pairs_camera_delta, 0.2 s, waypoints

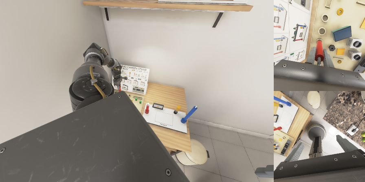R 340 238 190, 0 66 75, 53 64 -56, 110. L -188 -38 981, 0 66 75, -26 73 -64, 24. Base. Head 58 49. Camera 836, 0 -66 -75

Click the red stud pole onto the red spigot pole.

R: position x=+0 y=+0 z=+0 | L: position x=+0 y=+0 z=+0 rotation rx=-0.1 ry=-0.1 rz=+0.0 grip=-24 | base forward=+0 left=+0 turn_left=+0.0 | head pan=-0.1 tilt=+0.0
